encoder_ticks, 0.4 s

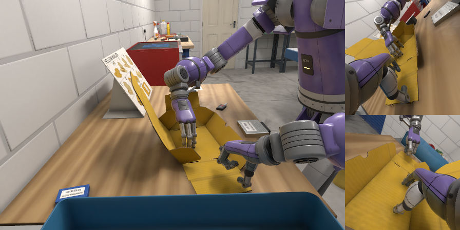R joints 68 22 -59 81 74 -66 -49, 478 12 818, 1 -1 -100, 0 100 -1, 73, tips 15 7 126, 21 93 126, 4 97 125, -13 99 122. L joints 18 50 -9 103 91 -52 -75, 422 239 821, 29 -16 -94, -31 92 -25, 29, tips 16 -17 107, 16 -78 107, 6 -44 75, -10 -40 67. Torso joints 456. Base. Camera 650 695 1210, -16 -90 -39, -98 19 -4
2822,2296,1381,2967,2895,1296,1488,73,15,7,126,21,93,126,4,97,125,-13,99,122,2253,2619,1945,3224,3087,1458,1194,29,16,-17,107,16,-78,107,6,-44,75,-10,-40,67,456,0,0,2048

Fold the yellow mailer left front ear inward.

2806,2298,1381,2945,2902,1310,1457,85,15,-3,125,21,97,125,4,98,126,-13,99,122,1963,2654,2134,3317,3179,1510,1069,29,16,-16,107,16,-78,107,7,-44,74,-10,-40,67,455,0,0,2048
